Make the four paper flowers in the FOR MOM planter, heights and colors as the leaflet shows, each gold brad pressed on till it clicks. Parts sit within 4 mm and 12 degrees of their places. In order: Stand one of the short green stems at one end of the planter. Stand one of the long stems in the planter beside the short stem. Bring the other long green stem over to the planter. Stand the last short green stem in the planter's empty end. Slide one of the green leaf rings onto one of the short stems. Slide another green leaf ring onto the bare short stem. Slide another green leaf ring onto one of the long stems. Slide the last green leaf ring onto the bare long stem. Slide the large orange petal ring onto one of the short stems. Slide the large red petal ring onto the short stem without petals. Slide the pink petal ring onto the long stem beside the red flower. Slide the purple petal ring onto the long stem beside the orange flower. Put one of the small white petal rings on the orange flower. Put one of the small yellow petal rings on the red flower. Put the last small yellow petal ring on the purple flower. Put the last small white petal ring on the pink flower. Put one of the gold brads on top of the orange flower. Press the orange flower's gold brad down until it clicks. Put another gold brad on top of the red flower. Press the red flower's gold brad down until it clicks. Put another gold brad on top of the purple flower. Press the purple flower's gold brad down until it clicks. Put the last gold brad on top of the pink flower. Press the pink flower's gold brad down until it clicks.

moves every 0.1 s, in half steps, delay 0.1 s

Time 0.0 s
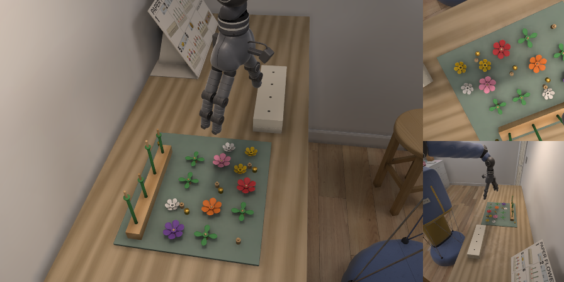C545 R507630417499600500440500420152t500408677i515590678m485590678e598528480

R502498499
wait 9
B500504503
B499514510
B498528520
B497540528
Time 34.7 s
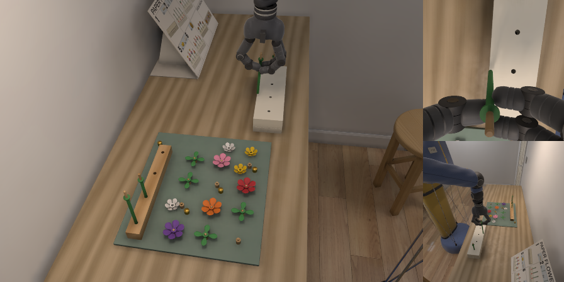C545 R530659489497600502599503483000t500487658i515508660m485506659e611524537

R553502553502500501500e571502521
R539502537
R520496523
R514500510
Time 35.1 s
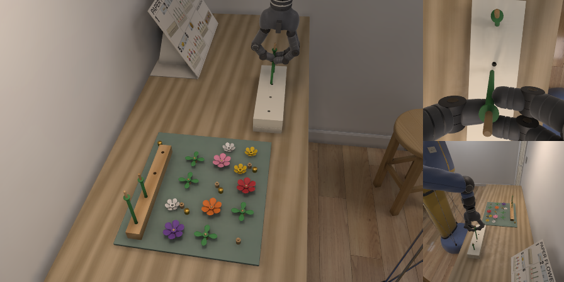C545 R541659501497600503599504483000t500487659i515508660m485506659e627524542

R506496502
hold
hold
hold
R500498500
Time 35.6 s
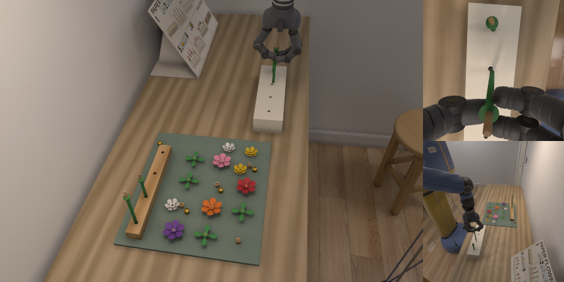C545 R542659502497600503599503483000t500487659i515508660m485507659e630524543

R497498503497500497500
R496498505
R496500507497500497500
R496500505496500499500
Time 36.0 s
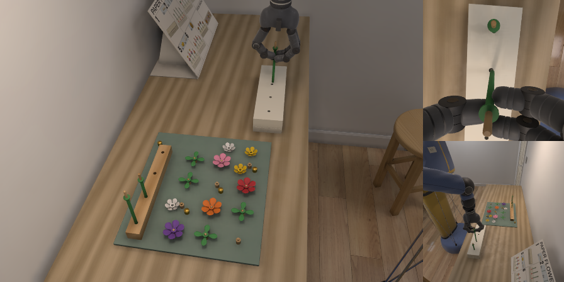C545 R541660503499600501599501483000t500487659i515508660m485507659e629525543

R498502501498500499500
R500504500498500499500
R501506498
R501506498
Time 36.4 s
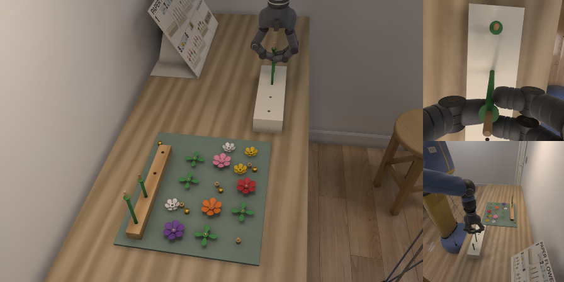C545 R541661504500600499599500483000t500487659i515508660m485507659e629525543

R501506496
R501506496
R501506498
R502508499
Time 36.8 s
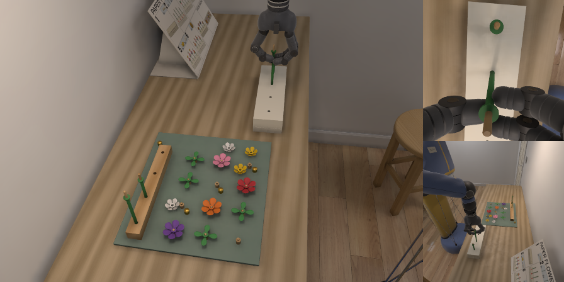C545 R540663504500600499599500483000t500487659i515508660m485507659e628526543

R503508497
R501506496
R501506498
R501508498
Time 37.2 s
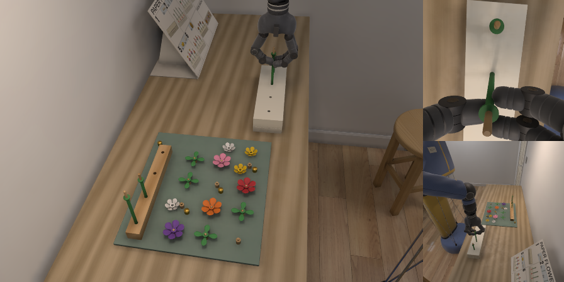C545 R541665504500600499599500483000t500487659i515508660m485507659e628528543

R501506496
R501506496
R501506496
R501506498
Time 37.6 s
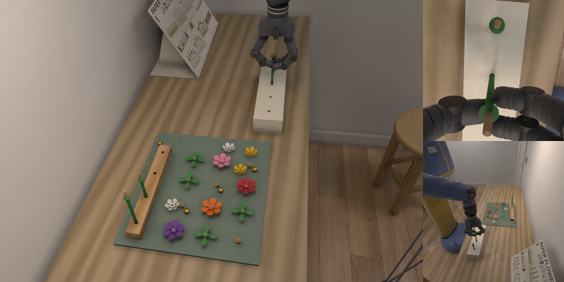C545 R541668504500600499599500483000t500487659i515508660m485507659e627529542

R501506498e490502499
R503508497
R503506497
R503504497
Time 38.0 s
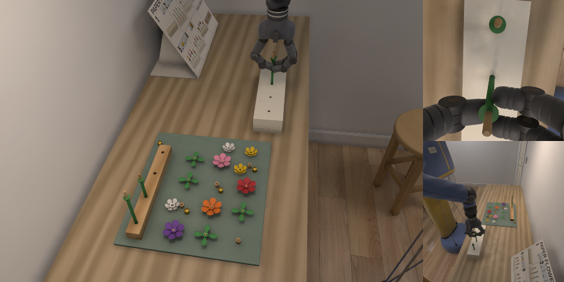C545 R540670504500600499599500483000t500487659i515508660m485507659e626529542

hold
R501498498
hold
hold
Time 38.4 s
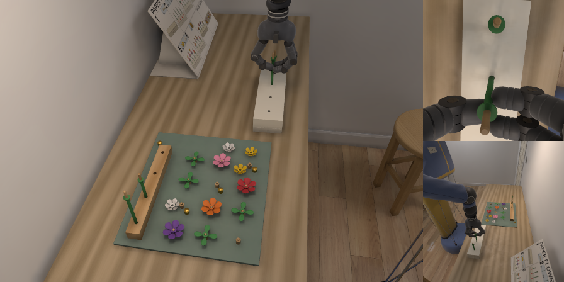C545 R541671504500600499599500483000t500487659i515507659m485507659e626529542

Ri500499500
Rt500499500i500499500
Rt500498500i500502500m500502500
Rt500497500i500503500m500503500
Rt500496500i500504500m500505500
Rt500492500i500510500m500510500
Rt500487500i500516501m500517501
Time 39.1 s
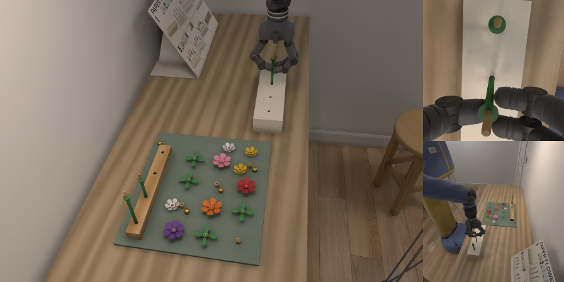C545 R541671504500600499599500483005t500483659i515511659m485510659e626530542

Rt500490500
hold
Ri500504500
hold
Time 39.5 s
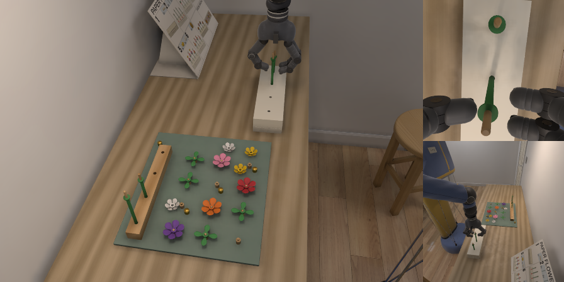C545 R541671504500600499599500483031t500472659i515525660m485525660e626529542

hold
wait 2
R498486491
R493466483
R480454463
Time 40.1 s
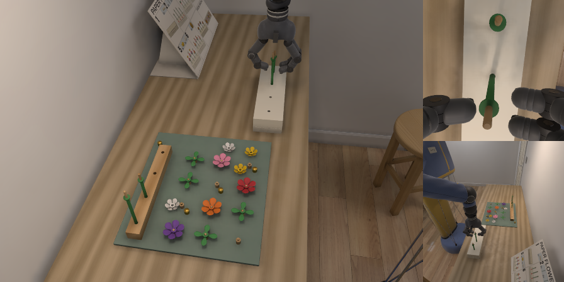C545 R540669503499600499599500483032t500472659i515526660m485526660e626529542

R463454437
R449462418e426488476
R447472413e417488471
R445478410
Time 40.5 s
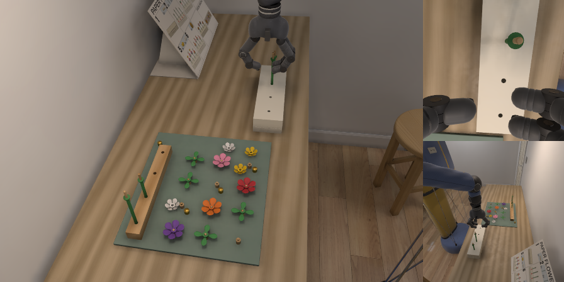C545 R531660489499600499599500483032t500472659i515526660m485526660e616526539

R444482410
R445486412
R443486412e415500456
R439488411500500500500
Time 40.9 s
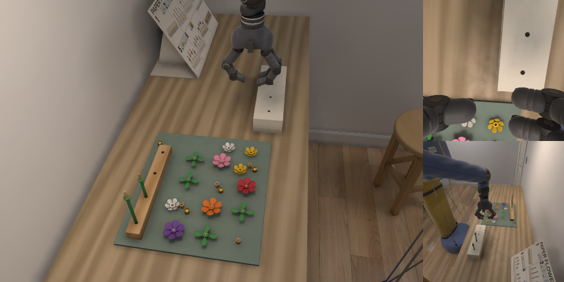C545 R518657470500600499599500483032t500472659i515526660m485526660e598525531

R437490412
R438494415
R438494415502500501500e419504442
R436496414e419506436
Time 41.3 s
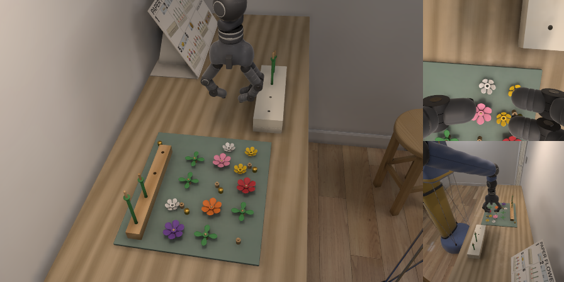C545 R504656451500600499599500483032t500472659i515526660m485526660e578526519

R434496415e425510436
R436498416e430514435
R433496417e431510431
R434500415e433514425
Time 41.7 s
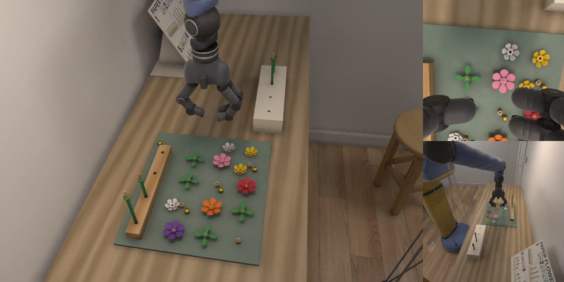C545 R489656432500600500599500483032t500472659i515526660m485526660e561527504

R436502416e435516424
R435500418e438512421
R433498417
R434498415
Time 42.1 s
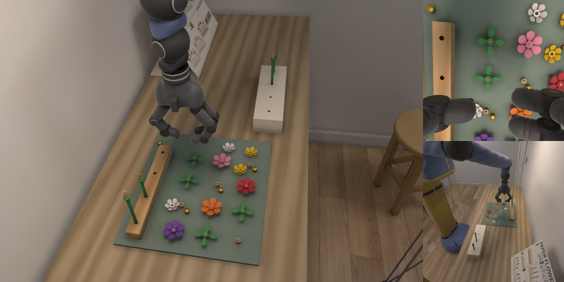C545 R474656414501600500599499483032t500472659i515526660m485526660e546529486

R436502416
R435502418
R435500418
R436500416501502502500
